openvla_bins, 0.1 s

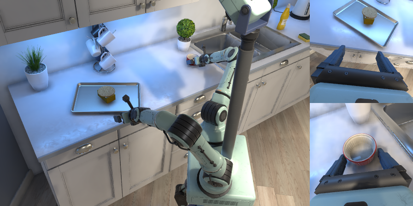R 278 -295 1938, -33 -6 94, 93 -22 31, 94. L -145 60 1359, -42 4 90, 85 -31 41, 94. Camera 1070, 4 -75 -66

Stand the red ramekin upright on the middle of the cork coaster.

126 126 131 128 128 128 255 128 128 128 128 128 128 255
